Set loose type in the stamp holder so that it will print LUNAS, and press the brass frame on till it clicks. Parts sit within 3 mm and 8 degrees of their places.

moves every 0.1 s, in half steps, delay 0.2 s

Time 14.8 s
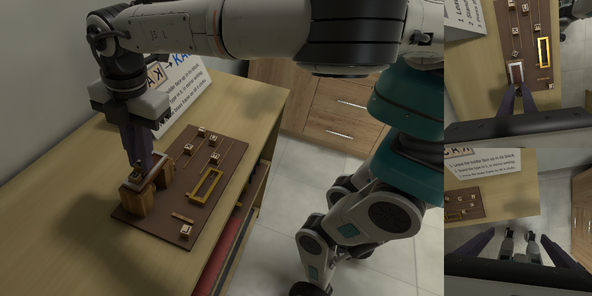C543 R550561441500600500564500577128e603506493 L461605348500600500592500460018e524518312

L500510500
L501510498
L499508497
hold
L500502500
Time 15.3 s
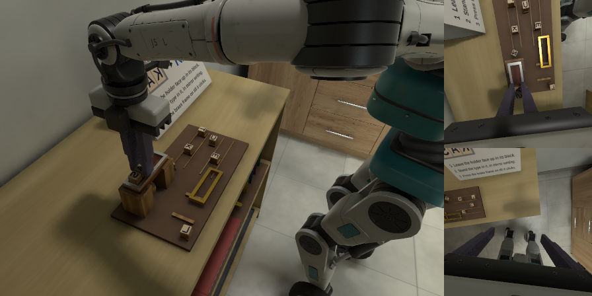C543 R550561441500600500564500577128e603506493 L461608348500600500592500460018e523519312

L500502500
hold
hold
L500502500500500500510
L500502500500500500508
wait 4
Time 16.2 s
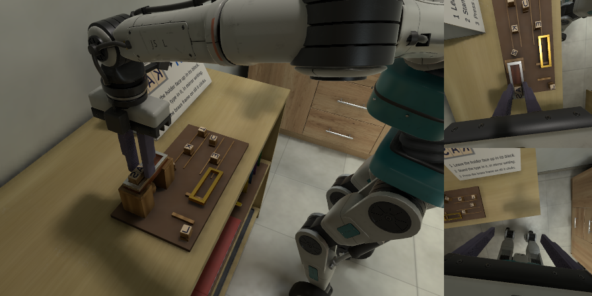C543 R550561441500600500564500577128e603506493 L461608348500600500592500460026e523519312

L500494500
L500484500
L502474505500504500500
L508470516500512500500
L520476541500528500500
L534488570500546500500
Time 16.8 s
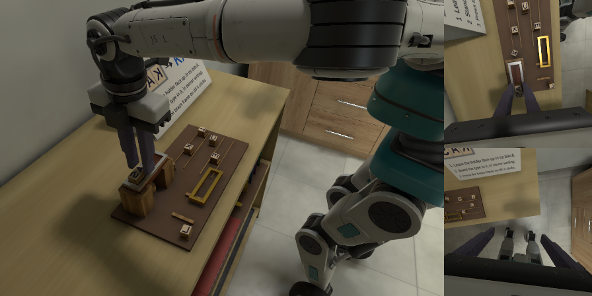C543 R550561441500600500564500577128e603506493 L461604349500600500591500458026e524518311

L543506586500556500500
L544526587501560498500
L535546568501548498500
L521564539500528500500
L510568517502512501500
